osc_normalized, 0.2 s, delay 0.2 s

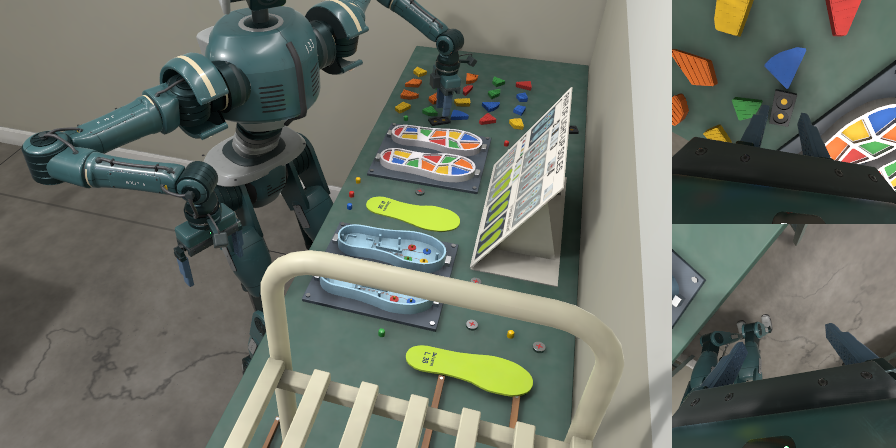R 307 -383 973, -1 0 -100, -2 -100 0, 110. L 161 541 889, -1 0 -100, 86 -51 0, 41. Base. Camera 1149 -818 1850, -56 51 -65, 69 72 -2

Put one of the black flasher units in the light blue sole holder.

[0.000, 0.000, 0.000, 0.000, 0.000, 0.000, -1.00, -0.007, -0.007, -0.032, 0.000, 0.000, 0.008, 0.25, 0.000, 0.000, 0.000]
